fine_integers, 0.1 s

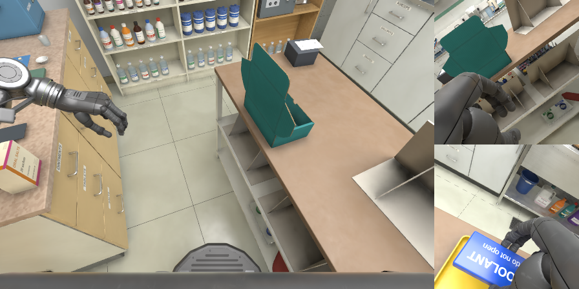R -68 -870 922, 18 6 -98, 32 -95 0, 54, tips 15 12 124, 23 81 126, 6 80 125, -10 41 57, -22 41 52. L 407 277 1021, -9 -27 -96, -18 95 -25, 23, tips 15 -28 124, 24 -66 125, 7 -66 125, -10 -40 66, -21 -40 59. Base. Head 0 55. Camera 61 -2 1453, 57 0 -82, 0 -100 0
-6767,-87050,92245,-30575,-4957,-2940,5358,1520,1221,12450,2312,8112,12560,632,8045,12534,-972,4088,5692,-2157,4092,5209,40674,27727,102062,2528,-29905,4048,2323,1498,-2785,12412,2371,-6609,12550,658,-6606,12549,-984,-4046,6578,-2139,-3953,5942,0,0,0,0,9602

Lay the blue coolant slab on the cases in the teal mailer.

-6769,-86901,93539,-30544,-4949,-2962,3899,1619,2473,12339,2270,7571,12527,574,7384,12428,-976,4136,5642,-2136,4135,5175,40667,27800,102032,2534,-29898,4044,2283,1519,-2788,12447,2369,-6541,12503,655,-6603,12552,-986,-4052,6618,-2119,-3954,5945,-15,3,0,-7,9599
